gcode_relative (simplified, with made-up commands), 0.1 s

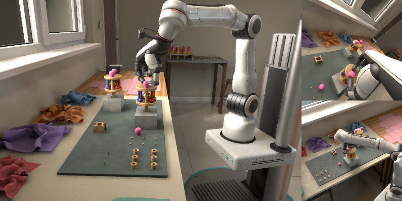R 547 57 189, -1 0 -100, 30 -95 0, 18, tips 24 38 154, 24 94 156, 9 61 100, -14 58 86, -31 56 78. Base. Camera 745 937 410, -23 -93 -30, -97 23 1

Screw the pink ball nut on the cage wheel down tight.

G91 G1 X0.7 Y-0.4 Z0.1 A0.0 B0.0 C5.5 S18.0
M100 (thumb) -0.1 0.0 1.0
M100 (ring) 0.0 1.0 1.9
M100 (little) 0.2 -0.5 2.6
